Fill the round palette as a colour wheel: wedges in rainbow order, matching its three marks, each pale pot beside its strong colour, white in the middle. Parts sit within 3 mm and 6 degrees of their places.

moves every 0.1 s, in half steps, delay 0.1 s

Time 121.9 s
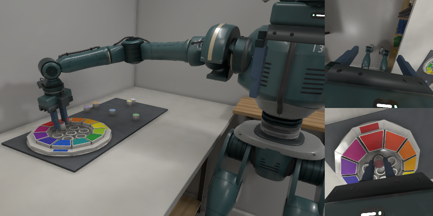C518 R417599466507599515543484589026e478530492 L554526333500600500414500552110e627483338

R500508497484500508500
R503514502474500513500
R505526504480500509500
R503534502490500503500
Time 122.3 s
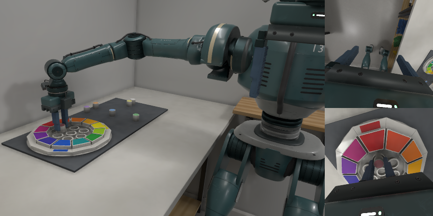C518 R417601466500600502543498590026e480526496 L554526333500600500414500552110e627483338

R502528501
R503530500
hold
hold
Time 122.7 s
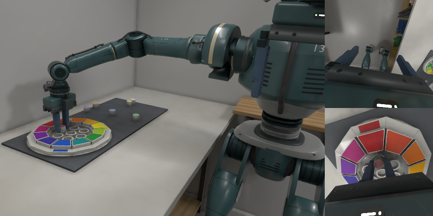C518 R417602466499600500544500590027e481525497 L554526333500600500414500552110e628483338

R500516500500500500500
R500504500
R500502500
R500500500500500500510
R500500500500500500507
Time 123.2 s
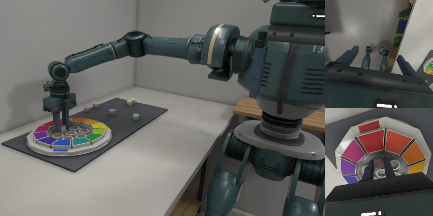C518 R417602466499600500544500590026e481524498 L554526333500600500414500552110e627483338

hold
hold
R500496500
R500482500
